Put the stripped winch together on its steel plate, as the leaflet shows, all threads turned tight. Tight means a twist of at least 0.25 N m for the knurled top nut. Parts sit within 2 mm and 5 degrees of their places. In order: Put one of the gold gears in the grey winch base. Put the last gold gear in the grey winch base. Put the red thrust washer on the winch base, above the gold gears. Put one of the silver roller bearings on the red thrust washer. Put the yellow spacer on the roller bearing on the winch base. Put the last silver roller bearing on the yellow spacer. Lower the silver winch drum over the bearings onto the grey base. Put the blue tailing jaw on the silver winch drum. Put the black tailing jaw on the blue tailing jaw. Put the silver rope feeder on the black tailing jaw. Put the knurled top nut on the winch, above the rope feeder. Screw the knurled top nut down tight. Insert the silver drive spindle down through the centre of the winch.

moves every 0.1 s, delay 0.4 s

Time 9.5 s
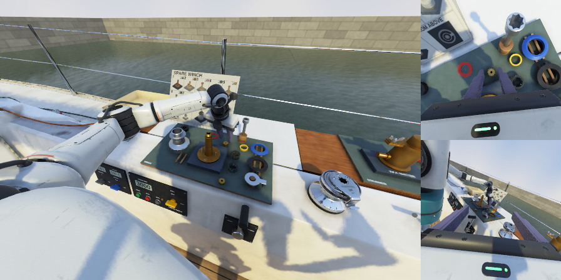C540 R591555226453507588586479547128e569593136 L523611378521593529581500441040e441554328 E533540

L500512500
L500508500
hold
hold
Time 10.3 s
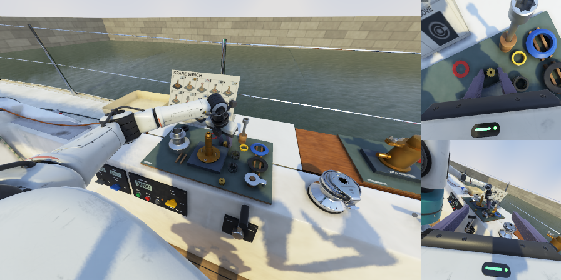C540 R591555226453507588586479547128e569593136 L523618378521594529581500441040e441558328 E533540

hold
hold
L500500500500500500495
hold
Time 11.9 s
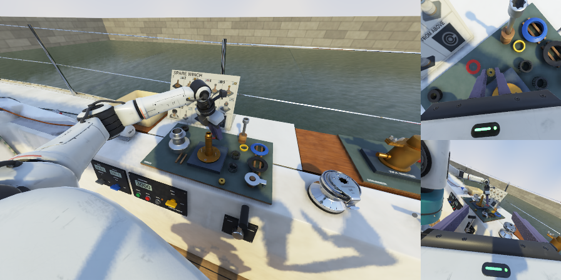C540 R591555226453507588586479547128e569593136 L512608379527594522563500422025e430553327 E533540

L479493491499519500500
L480494489499519500500
L482494488500518500500
L484495485500517500500
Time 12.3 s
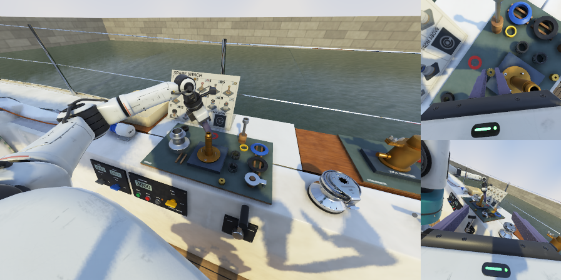C540 R591555226453507588586479547128e569593136 L503604377533593514538500407025e422551324 E533540

L487496484500516501500
L491498484500514501500
L494500485500513500500
L497502485499512500500
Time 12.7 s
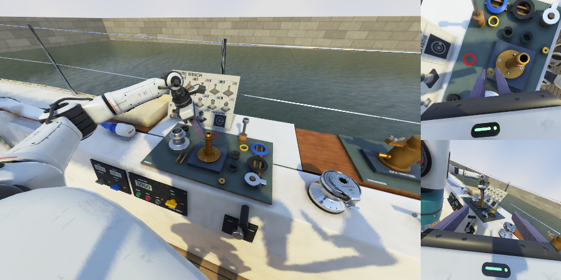C540 R591555226453507588586479547128e569593136 L494601372536593504510500401025e415549321 E533540

L501503486499511500500
L505505487500511500500
L507507488500511500500
L508507491500509500500
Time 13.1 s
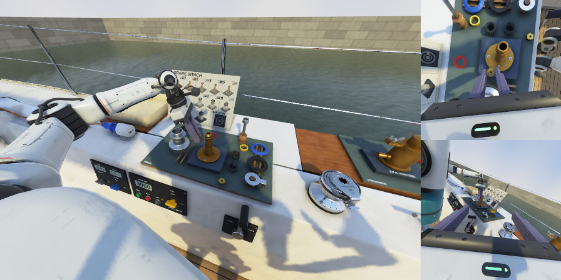C540 R591555226453507588586479547128e569593136 L490601365535594496489500401025e411548319 E533540

L508506494500505500500
L505503497500502500500
L502501499
hold
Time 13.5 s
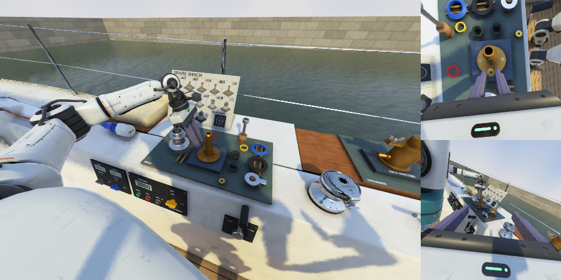C540 R591555226453507588586479547128e569593136 L493603360534594490472500404025e412549319 E533540

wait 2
L500503501
L500507501
L500508500
L500508500e499498500
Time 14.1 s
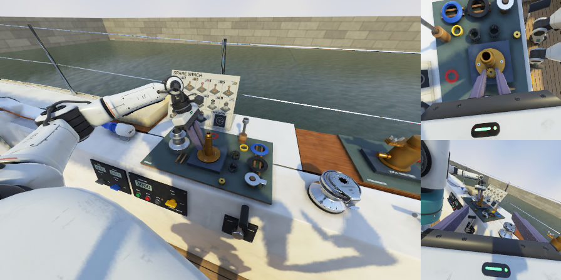C540 R591555226453507588586479547128e569593136 L495605358534594489469500405025e413550320 E533540

L500508500
L500508500
L500508500
L500507500
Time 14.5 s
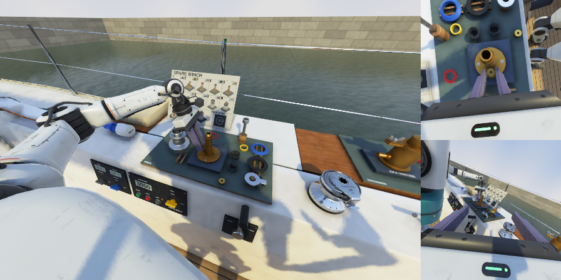C540 R591555226453507588586479547128e569593136 L495608359534594489469500405025e413551320 E533540

L500504500
hold
hold
L500501500500500500510
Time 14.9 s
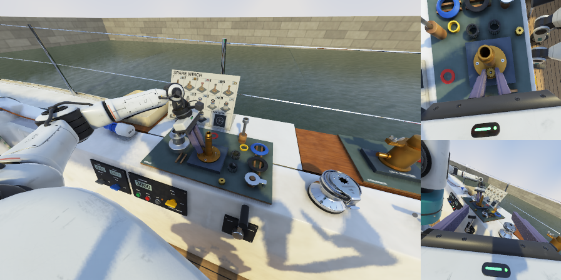C540 R591554226453507588586479547128e570593136 L495611359534594489469500405025e413551320 E533540

L500501500500500500509
hold
hold
hold
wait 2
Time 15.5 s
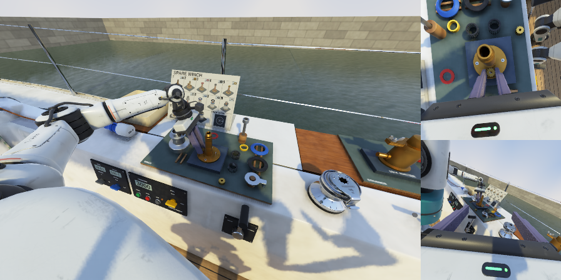C540 R591554226453507588586479547128e570593136 L495611359534594489469500405027e413551320 E533540

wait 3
L499491499
L497481497
L493474491500499502500
L489472482500498504500
L488478471501496506500
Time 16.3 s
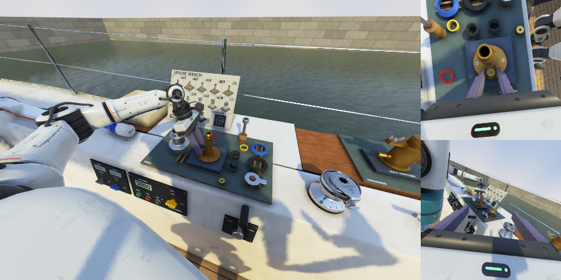C540 R591554226453507588586479547128e569593136 L494611359534594489469500405034e413551320 E533540

L491486462501495507500
L498496456501495508500
L508503455501495509506
L518509458501495509500
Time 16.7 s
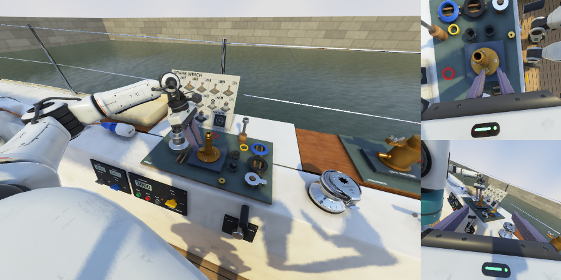C540 R591554226453507588586479547128e569593136 L491600353530595491472500404034e409548318 E533540

L526512464501495508500
L533514471501494508500
L538515479501494508500
L538516489501495508500e556509517
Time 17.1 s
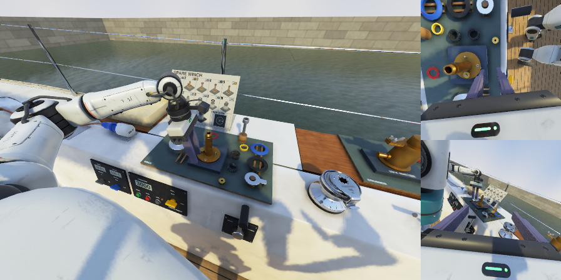C540 R591554226453507588586479547128e570593136 L492599334518598495480499402034e407546317 E533540

L534516497501495507500e550504512
L523515502501497504500e532506505
L512512503e515505501
L505507502500500500500e504502500
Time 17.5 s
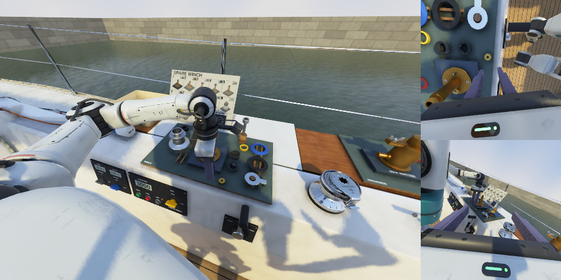C540 R591554226453507588586479547128e569593136 L507605322506600499488499401040e426551326 E533540

hold
hold
hold
hold
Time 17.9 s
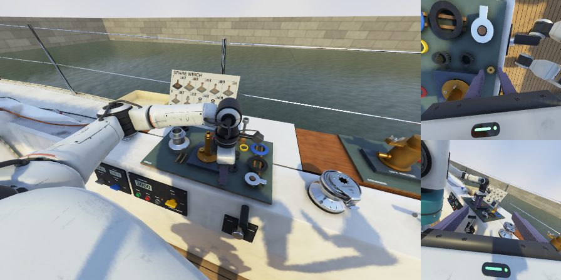C540 R591554226453507588586479547128e570593136 L516611323500600500492500400040e441553329 E533540

L499505500
L499510500500499500500
L499514500
L500515500
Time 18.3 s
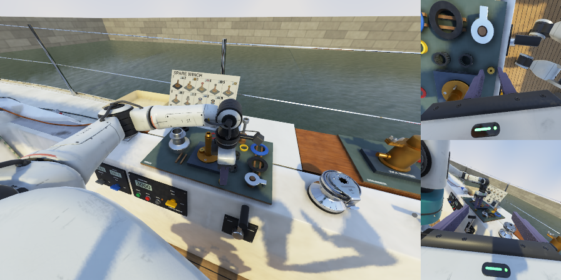C540 R591555226453507588586479547128e569593136 L516612323500600500492500400040e442553329 E533540

L500512500
L500508500
hold
hold
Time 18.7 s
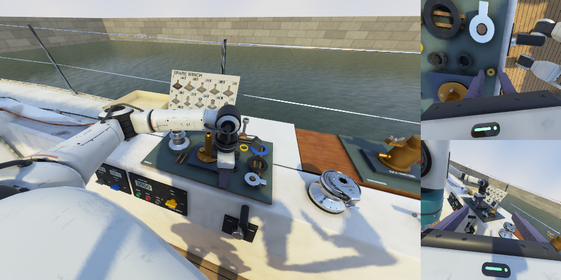C540 R591555226453507588586479547128e569593136 L515616323500600500493500400040e441555328 E533540

L500500500500500500480
hold
hold
hold
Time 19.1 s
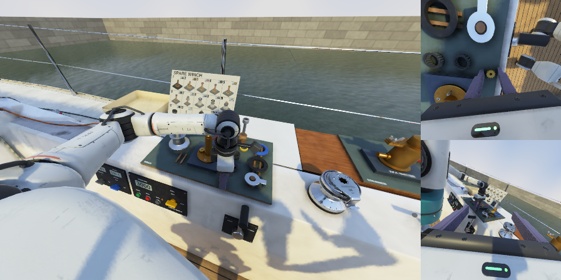C540 R591555226453507588586479547128e569593136 L515619323500600500493500400040e441557328 E533540

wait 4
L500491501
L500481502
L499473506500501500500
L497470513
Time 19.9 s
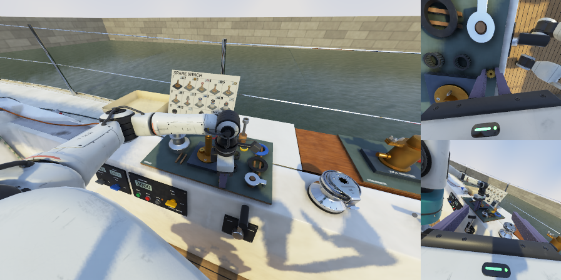C540 R591555226453507588586479547128e569593136 L515619323500600500493500400025e441557328 E533540

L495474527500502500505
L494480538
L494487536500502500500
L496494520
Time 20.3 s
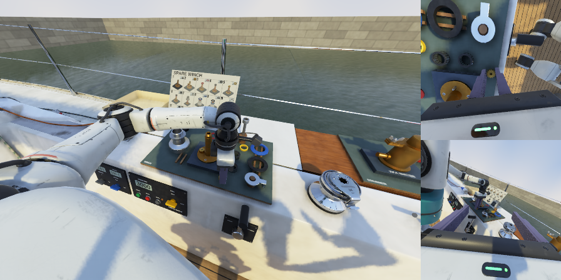C540 R591555226453507588586479547128e569593136 L515612324500600500492500400026e441554329 E533540

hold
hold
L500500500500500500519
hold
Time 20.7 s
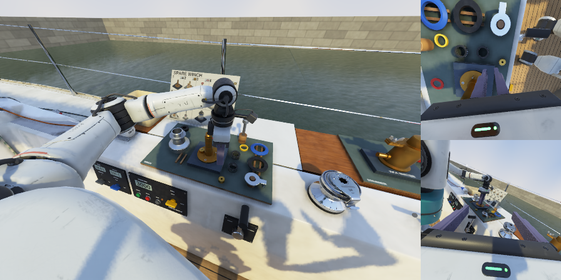C540 R591555226453507588586479547128e569593136 L513603336500600499490499400021e439549329 E533540

hold
hold
L501501497500503500500
L501502493500507500500
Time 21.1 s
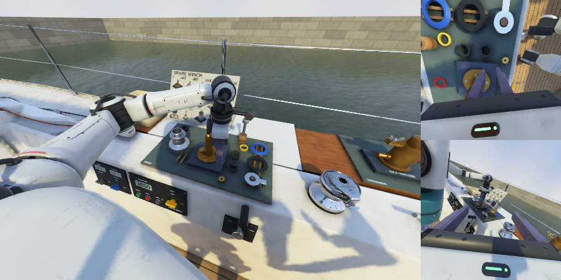C540 R591555226453507588586479547128e569593136 L513603339500600499489500401031e439548329 E533540

L502504489500511500500
L502506486500513500500
L503508484500515500500
L503509484500517500500
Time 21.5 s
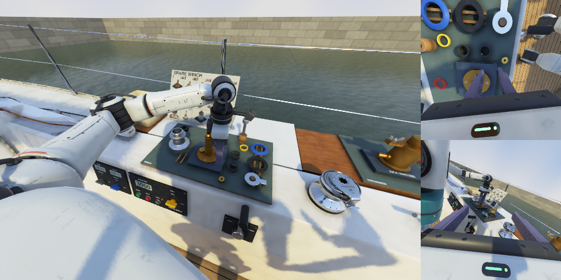C540 R591555226453507588586479547128e569593136 L513603338500600499486499401040e439548329 E533540

L503509484500517500500
L503509485500516500500
L502509487500514500500
L502508490500511500500
